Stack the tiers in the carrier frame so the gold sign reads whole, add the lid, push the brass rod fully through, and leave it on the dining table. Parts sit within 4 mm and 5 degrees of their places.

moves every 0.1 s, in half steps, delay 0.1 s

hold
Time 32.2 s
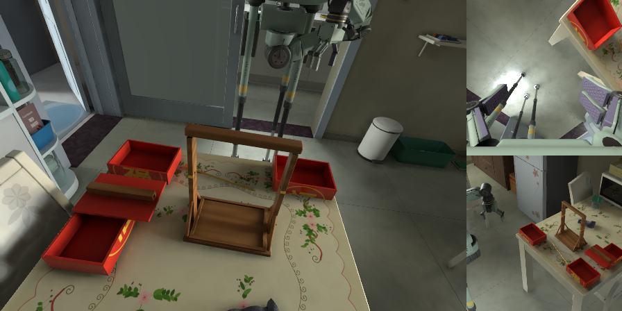C539 R588567472499600493423495437120e641541542

Re504510492
Re510524480
hold
hold
hold
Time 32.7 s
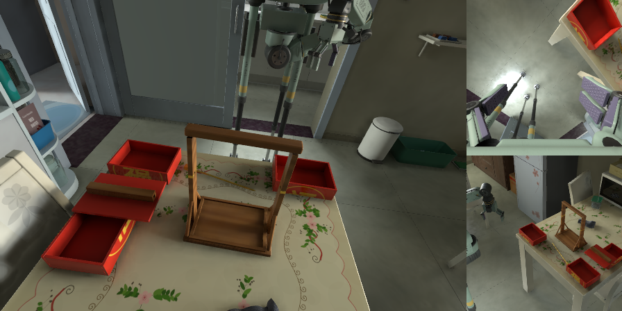C539 R588567472499600493423495437120e642544539

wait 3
B501497502
B502492504
B503487506
B504483508
B506480510
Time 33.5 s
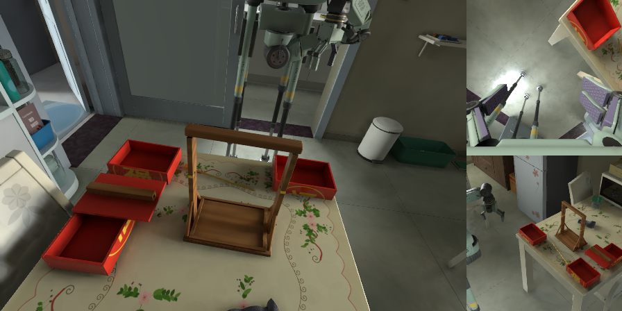C539 R586567472499600493424495436120e639544540

B507476512
B508471514
B508468516
B510464518
B510463519
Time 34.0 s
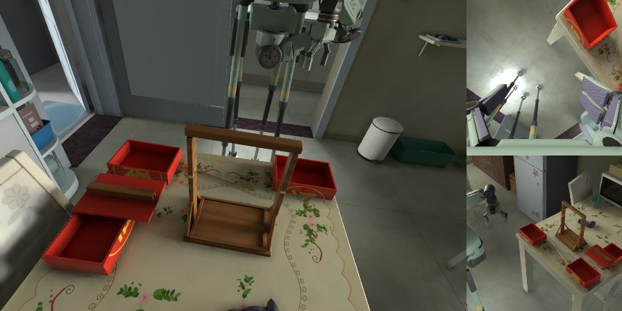C539 R579567470499600493426495433120e629544540

B511461520
B512458521
B512456522
B512455523
B513454523
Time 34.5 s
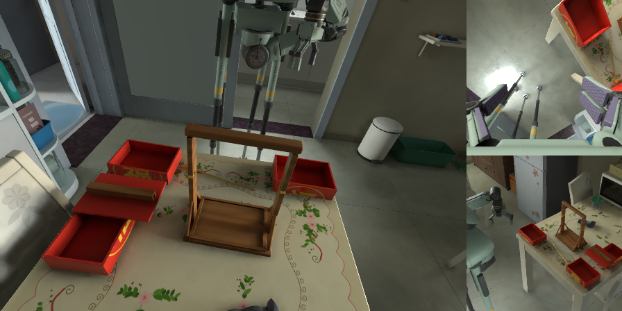C539 R568567467500600493431495427120e613544541

B513454523
B514453524
B513454523
B513454523
B512455523
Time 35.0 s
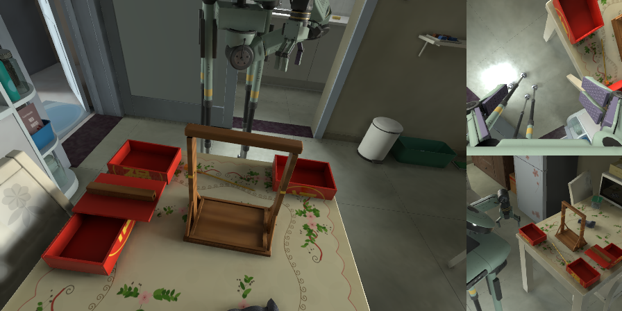C539 R554567463501600493438495422120e593544540

B512457522
B511460520
B511461519
B510464518
B509467517
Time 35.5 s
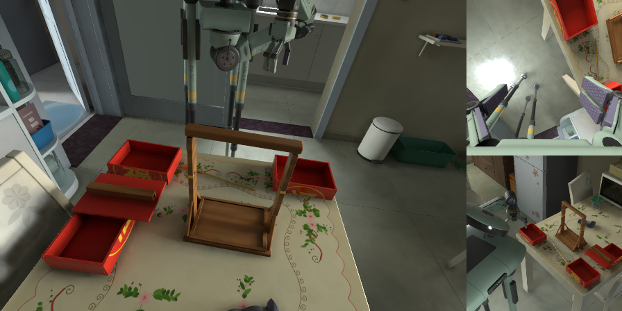C539 R543567458501600493444495418120e576544538

B508471515
B506475512
B505479510
B505483509
B504487507
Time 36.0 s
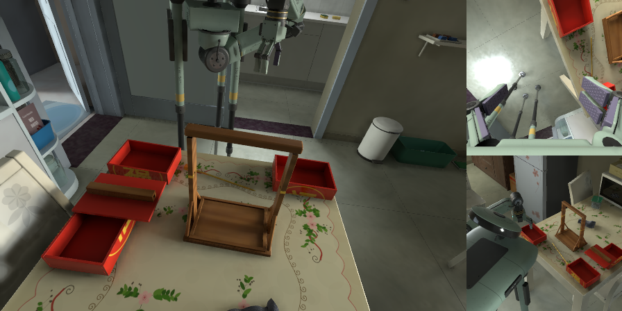C539 R535567454502600493448495415120e564544535

B503491505
B501495502
hold
hold
R486506488498486502500
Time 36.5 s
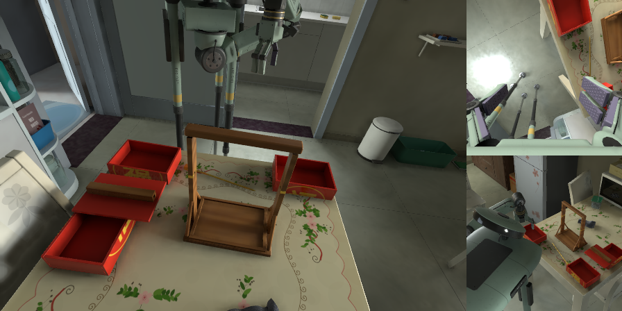C539 R533567453502600493449495414120e561544535

R471510475498470502496
R455516463496454504500e497474470
R447520456496446506494e510492448
R442522450494440508500e518506433
R440524446494438508500e512500430
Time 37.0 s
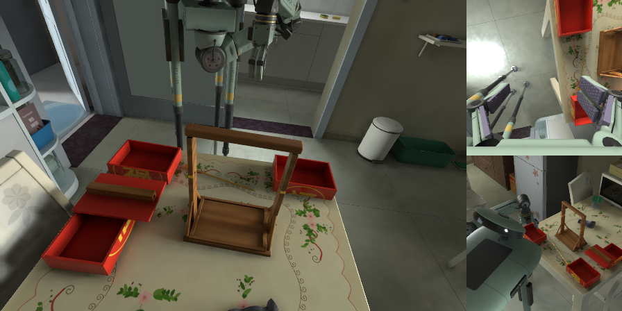C539 R524571445502600491481491402114e562540525

R438524448494436508500e506494432
R440522450494438508496e502492432
R442522450494438510500e502500428
R440524448494436510497e502504422
R440524448494436512500e501512416
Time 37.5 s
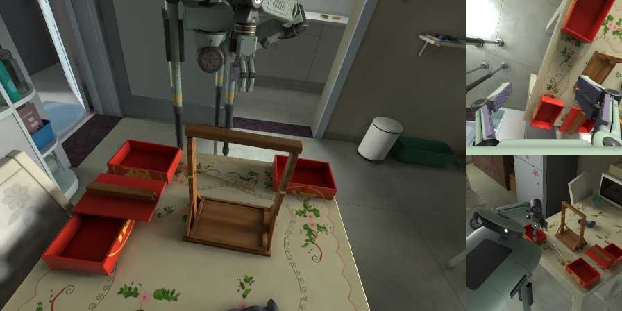C539 R510576433501599487531487406110e562539510

R438524448494438512500e497512414
R440524448494438512500e493518412
R440524448494438512497e487514416
R440524448494438512500e483516415
R442524448494438512500e481516419
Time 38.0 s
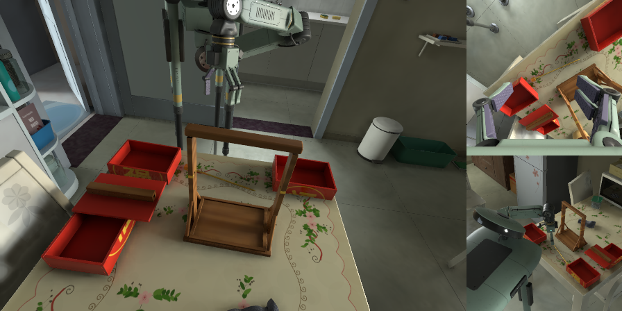C539 R493583418500598483581489442105e560542483

R440526450494438514500e479524417
R438526448493436516500e470512425
R442526448496438514500e470512431
R442526448496438514497e466514431
R440526448493440516500e462508437
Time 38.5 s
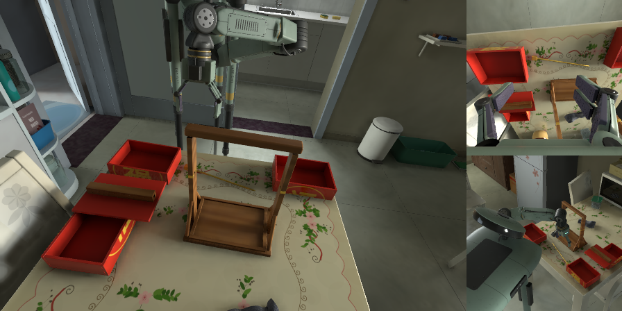C539 R477590405500598479600498493105e552546463

R438526448493438516496e460508439
R440526450493438518500e458508443
R440526450495440518500e456506447
R440526448495438518500e456518445
R440526448495438518500e452532440
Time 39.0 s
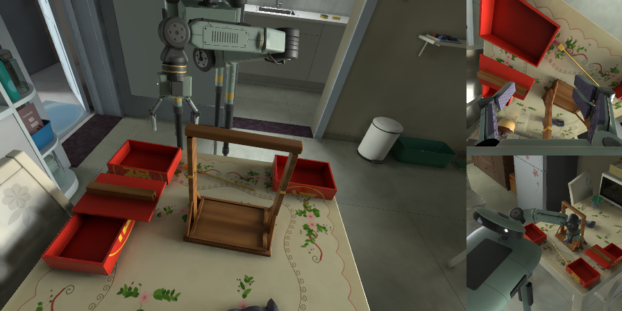C539 R462597392499597475588513545101e540548448

R440528448495438518500
R442528448495440518500
R442528448493440520500
R440528448495440520500
R444526450495442520500e447510464
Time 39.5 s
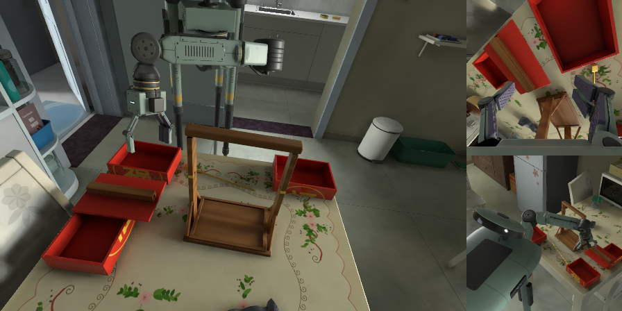C539 R448603380499596471554525581101e529553437

R446526452495446520500e449510468
R457520463495456516500
R471514475498470512500
R484506485498484506500
R494502494498494504500
